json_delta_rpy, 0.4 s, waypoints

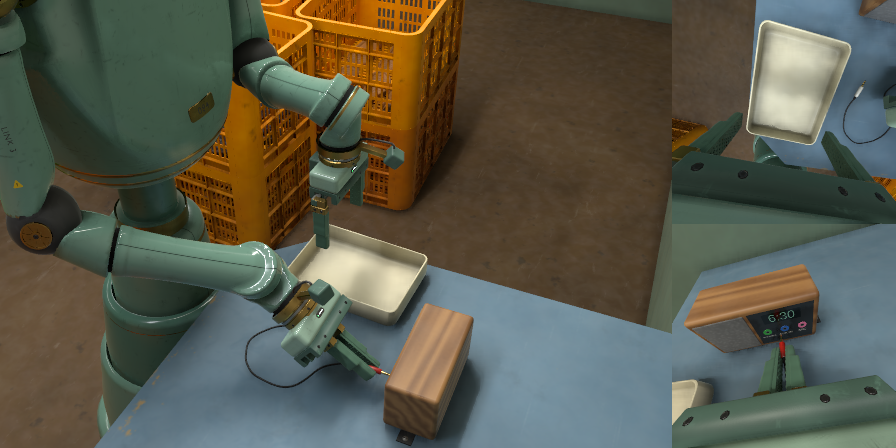R 487 -137 40, 82 4 -58, 5 -100 1, 7. L 343 61 117, 0 0 -100, 0 -100 0, 110. Camera 776 -780 892, -36 68 -64, 89 46 -1

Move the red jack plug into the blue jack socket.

{"right": {"position": {"x": 2.2, "y": -7.3, "z": -0.1}, "rotation": {"roll": 0.3, "pitch": -0.4, "yaw": -0.1}, "grip": 0.00}, "left": {"position": {"x": 0.5, "y": 0.5, "z": 0.5}}}
